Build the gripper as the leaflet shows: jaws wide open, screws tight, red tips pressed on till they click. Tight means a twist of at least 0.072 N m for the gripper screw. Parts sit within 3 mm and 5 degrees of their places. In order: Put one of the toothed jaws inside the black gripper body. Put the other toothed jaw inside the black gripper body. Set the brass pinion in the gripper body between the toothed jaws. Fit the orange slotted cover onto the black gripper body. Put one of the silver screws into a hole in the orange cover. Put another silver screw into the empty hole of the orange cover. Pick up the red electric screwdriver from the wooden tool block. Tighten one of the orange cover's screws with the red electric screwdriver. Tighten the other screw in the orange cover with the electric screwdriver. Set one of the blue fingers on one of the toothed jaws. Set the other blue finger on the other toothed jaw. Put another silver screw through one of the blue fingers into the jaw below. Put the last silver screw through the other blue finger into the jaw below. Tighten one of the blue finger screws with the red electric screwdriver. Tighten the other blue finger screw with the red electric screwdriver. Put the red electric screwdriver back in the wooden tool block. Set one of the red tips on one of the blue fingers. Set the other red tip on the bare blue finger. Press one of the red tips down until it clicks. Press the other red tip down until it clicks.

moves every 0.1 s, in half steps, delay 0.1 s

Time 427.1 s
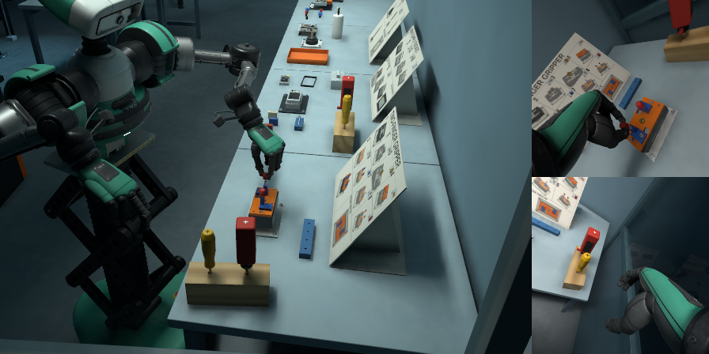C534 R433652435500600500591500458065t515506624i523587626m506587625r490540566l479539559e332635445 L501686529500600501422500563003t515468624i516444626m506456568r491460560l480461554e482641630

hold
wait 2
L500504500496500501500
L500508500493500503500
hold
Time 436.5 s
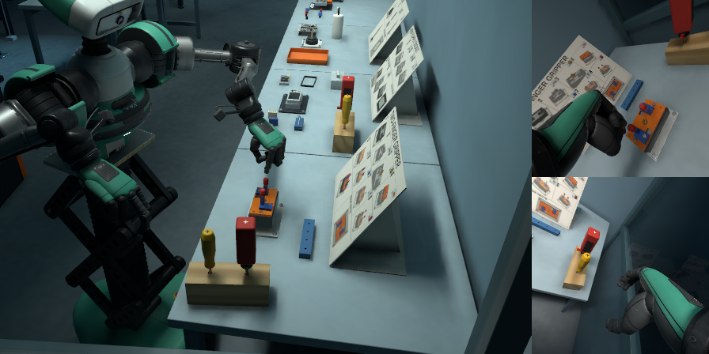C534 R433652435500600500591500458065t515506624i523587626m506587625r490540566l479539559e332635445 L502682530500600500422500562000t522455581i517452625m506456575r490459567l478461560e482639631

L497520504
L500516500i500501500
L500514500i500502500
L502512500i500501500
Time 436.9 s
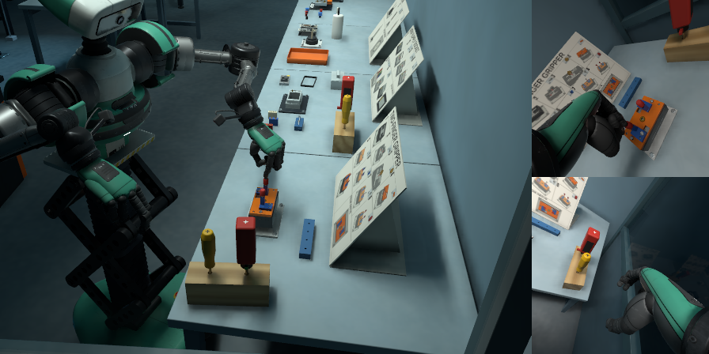C534 R433652435500600500591500458065t515506624i523587626m506587625r490540566l479539559e332635445 L501686530500600500422500563000t521455581i517452625m506456574r490460566l478461560e482641632

L500512502
L500516502i500498501
L500520502502500500500
L500520502
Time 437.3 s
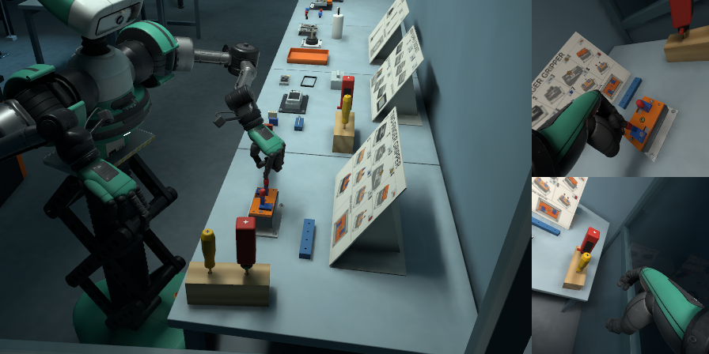C534 R433651435500600500591500458065t515506624i523587626m506587625r490540566l479539559e332635445 L502687530500600499422501562000t521456580i518454624m506456574r490460566l478461560e482642632

L498522502i499497501
hold
Li499496501
Li499495502
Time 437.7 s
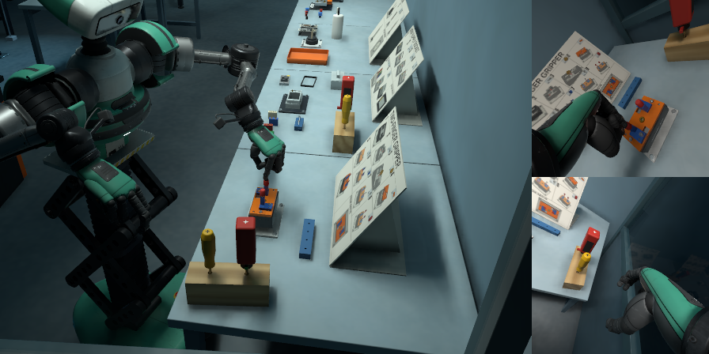C534 R433652435500600500591500458065t515506624i523587626m506587625r490540566l479539559e332635445 L502688530501600499422501562000t521456580i518455624m506456574r490460566l478461560e482642632

hold
hold
L502516502i499494502
hold
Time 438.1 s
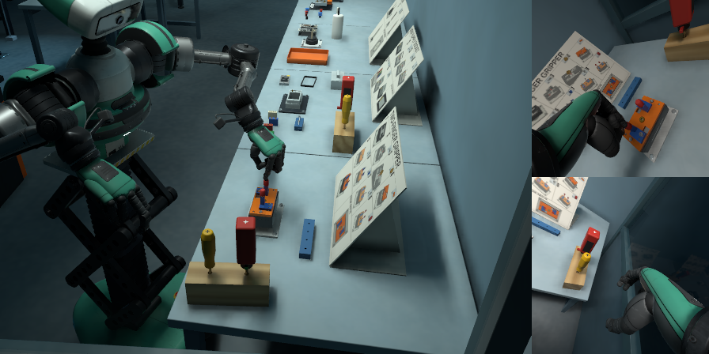C534 R433652435500600500591500458065t515506624i523587626m506587625r490540566l479539559e332635445 L502688530501600499422501562000t521456580i518454624m506456574r490460566l478461560e482642632

L499516504i499493502e500498502
Li499493502e500498502
Li498492502
L499516504
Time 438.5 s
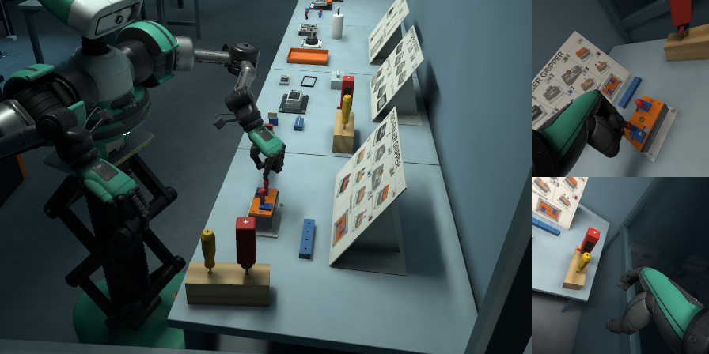C534 R433651435500600500591500458065t515506624i523587626m506587625r490540566l479539559e332634445 L502688530501600499422501563000t521456580i518455624m506456574r490460566l478461560e482641632

L497516504
L498516502
Li498492502
L500516500i498491503
hold
L502516500
Li498490503
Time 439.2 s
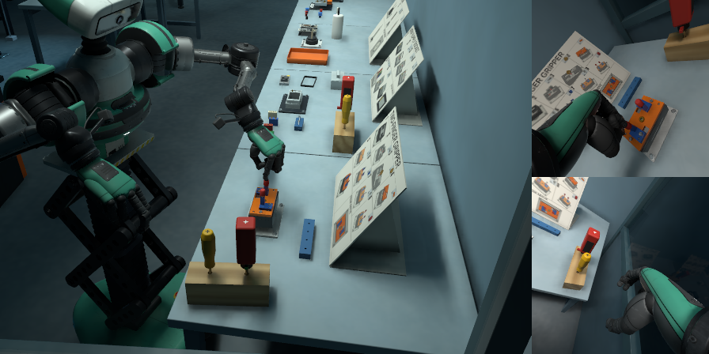C534 R433651435500600500591500458065t515506624i523587626m506587625r490540566l479539559e332635445 L502688530501600499422501562000t521456580i517454624m506456574r490460566l478461560e482641632

hold
L502516502
L501516504
hold
L500516502
hold
Li498490503
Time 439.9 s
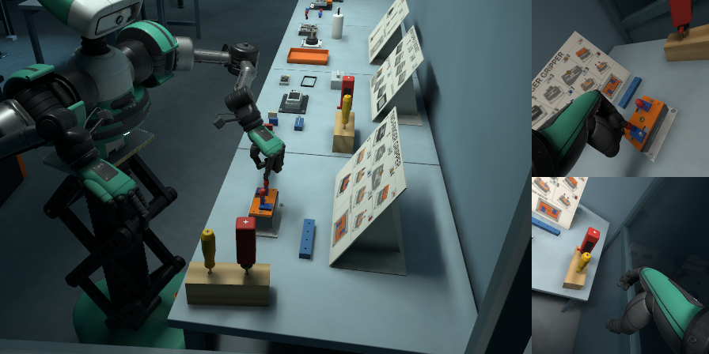C534 R433651435500600500591500458065t515506624i523587626m506587625r490540566l479539559e332635445 L502688530501600499422501563000t521455580i517453624m506456574r490460566l478461560e482641632

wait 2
Li498490503
L504518501i498489503
L504518503
L503516505i498490503
L501516506
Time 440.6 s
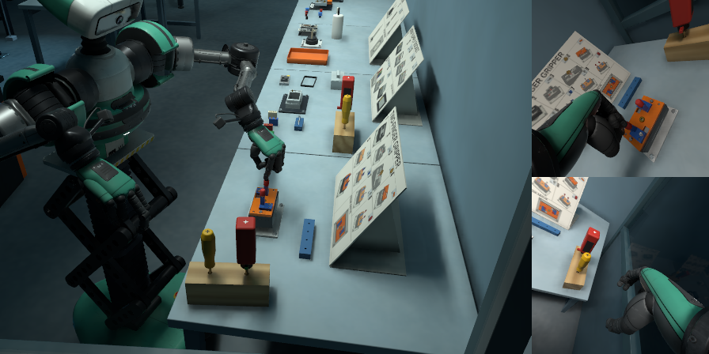C534 R433651435500600500591500458065t515506624i523587626m506587625r490540566l479539559e332635445 L502688530501600499422501563000t521455580i517453624m506456574r490460566l478461560e482641632

hold
L499518504i498490503
L498518502
Li498490503
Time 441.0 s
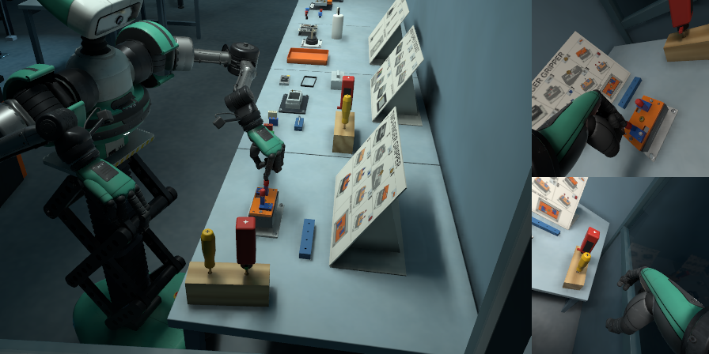C534 R433651435500600500591500458065t515506624i523587626m506587625r490540566l479539559e332635445 L501688530501600499422501563000t521455580i517452624m506456574r490460566l478461560e482641632

L500518498i498490503
hold
L502518498i498491502
L502518498i498490503
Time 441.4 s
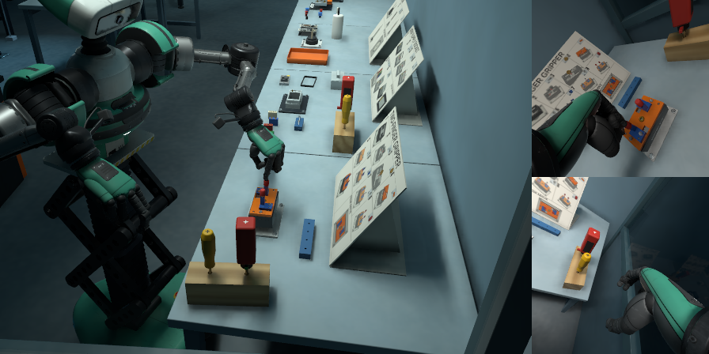C534 R433651435500600500591500458065t515506624i523587626m506587625r490540566l479539559e332635445 L501688530501600499422501562000t521455580i517453624m506456574r490460566l478461560e482641632

L504516499i498489503
L504516501
L504516503
L501516504
Li498487503
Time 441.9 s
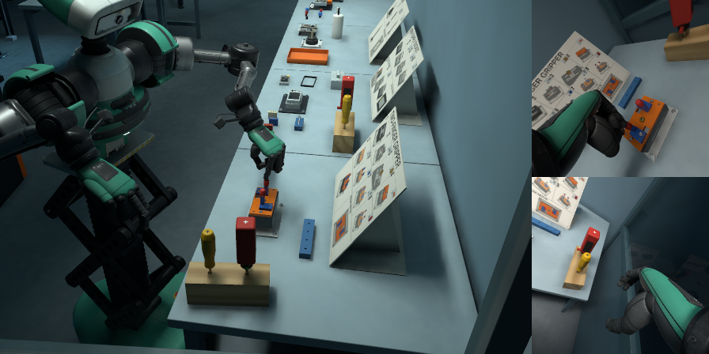C534 R433651435500600500591500458065t515506624i523587626m506587625r490540566l479539559e332635445 L502688530501600499422501563000t521455580i517454624m506456574r490460566l478461560e482641632

hold
L500516502i498488503
hold
Li498487503
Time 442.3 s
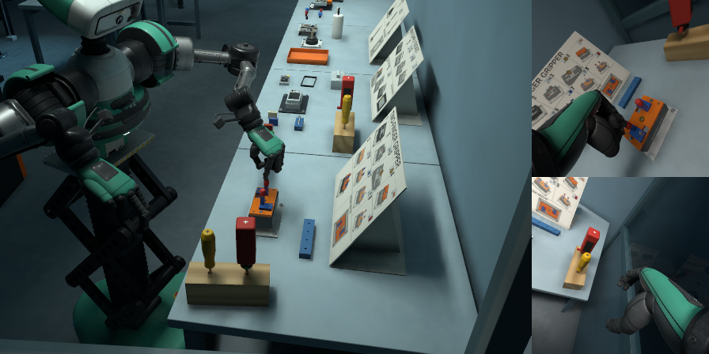C534 R433651435500600500591500458065t515506624i523587626m506587625r490540566l479539559e332635445 L501688530501600499422501563000t521456580i517453624m506456574r490460566l478461560e482641632

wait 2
L502508500
L502498500
L502484500
L500472500i499494501
